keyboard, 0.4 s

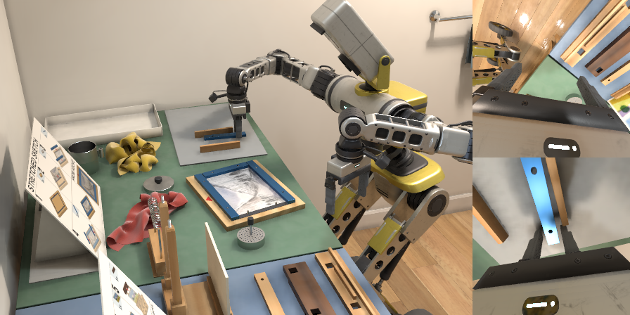R -24 910 1929, 0 100 1, -14 -1 99, 36. L 247 783 1247, -1 100 0, -76 0 -65, 110. Base. Camera 933, -2 47 89, 100 3 0

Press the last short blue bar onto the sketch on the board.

R> f2 x36
